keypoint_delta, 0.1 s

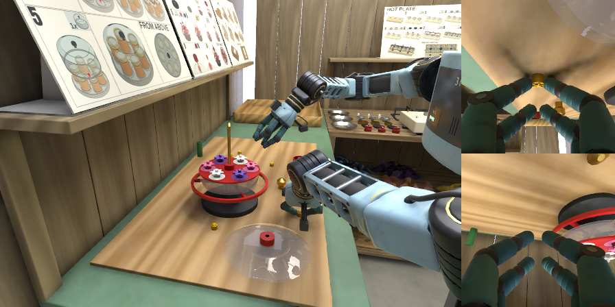R 96 281 848, -66 74 -7, 11 0 -99, 8, tips 19 -12 131, 19 12 131, -19 12 131, -19 -12 131. L 178 392 638, 13 74 66, -98 0 19, 11, tips 19 13 130, 19 -14 130, -19 -9 129, -19 9 129. Base. Camera 427, 0 36 93, 100 1 0

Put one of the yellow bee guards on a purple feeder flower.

R500500500500500504501500495t500500500i500500500m500500500r500500500 L500494500511501497489501501t500498499i500503499m500499501r500501501 B500500500
